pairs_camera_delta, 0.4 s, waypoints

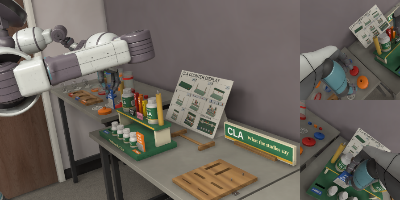R -202 -51 1868, 11 95 29, 85 -24 47, 3, tips 22 45 153, 34 69 154, 9 68 155. L -361 -170 2096, 10 95 29, -95 18 -25, 48, tips 22 -23 153, 34 -92 155, 9 -92 154. Base. Camera 744, -10 -95 -29

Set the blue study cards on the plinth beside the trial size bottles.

R: position x=-28 y=+56 z=+68 rotation rx=+0.0 ry=-0.5 rz=-0.3 grip=-3 thumb thumb_x=+3 thumb_y=+22 thumb_z=-8 index index_x=-2 index_y=-10 index_z=-4 middle middle_x=-1 middle_y=-12 middle_z=-6 | L: position x=+0 y=+0 z=+0 rotation rx=-0.1 ry=+0.4 rz=+0.1 grip=+1 thumb thumb_x=+0 thumb_y=+0 thumb_z=+0 index index_x=-1 index_y=+0 index_z=+0 middle middle_x=+0 middle_y=-1 middle_z=+0 | base forward=+0 left=-1 turn_left=+0.0
